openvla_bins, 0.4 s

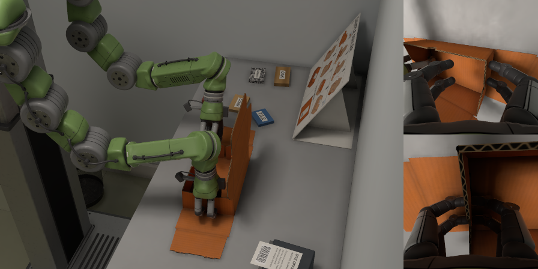R 23 222 1663, 8 76 64, 25 -64 73, 0, tips 19 -8 128, 18 6 131, -18 7 125, -18 -9 127. L 26 40 1779, -6 96 27, 21 -25 95, 59, tips 18 38 138, 18 -38 138, -18 -38 138, -18 39 138. Base. Camera 1253, -4 -76 -65

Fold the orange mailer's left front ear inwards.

128 128 128 128 128 128 0 128 128 128 128 128 128 128 128 128 128 128 128 131 142 111 128 128 128 119 128 128 128 128 128 128 128 128 128 128 128 128 128 128 128
